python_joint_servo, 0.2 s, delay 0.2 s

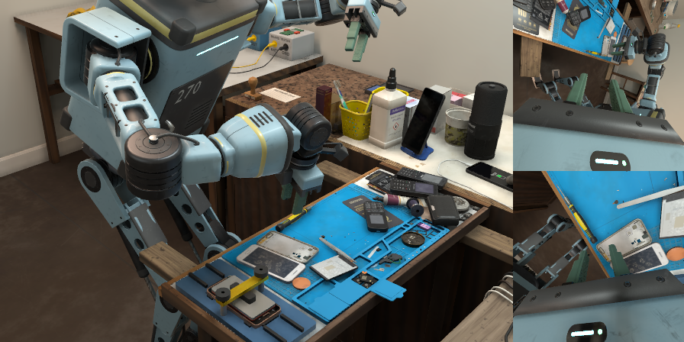R joints 101 40 -81 106 -87 88 6, 441 -142 862, -22 17 -96, 82 -50 -28, 38. L joints 93 72 -42 122 122 -76 -135, 412 225 1089, 9 -72 -69, -14 -70 70, 41. Torso joints 399. Base. Camera 945 -1145 1535, -45 76 -47, 86 51 0
right.servo_j([1.758, 0.698, -1.408, 1.848, -1.512, 1.541, 0.109])
right.gripper.move(0.038)
left.servo_j([1.622, 1.249, -0.732, 2.125, 2.124, -1.321, -2.352])
left.gripper.move(0.041)
torso.move(0.399)
base.move(0.000, 0.000, 0.000)

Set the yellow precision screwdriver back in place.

right.servo_j([1.740, 0.485, -1.468, 1.667, -1.473, 1.563, -0.177])
left.servo_j([1.622, 1.250, -0.731, 2.125, 2.124, -1.320, -2.352])
